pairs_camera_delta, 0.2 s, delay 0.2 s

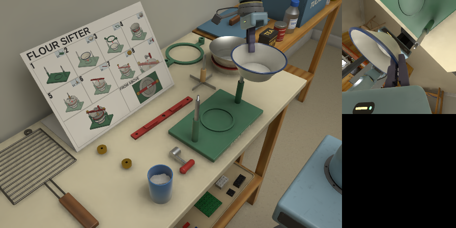R 222 -183 873, 5 98 18, -5 -18 98, 3. Camera 1509, 0 -73 -68

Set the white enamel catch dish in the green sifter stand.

position x=-75 y=+11 z=+3 rotation rx=-0.2 ry=-0.1 rz=+0.1 grip=-3
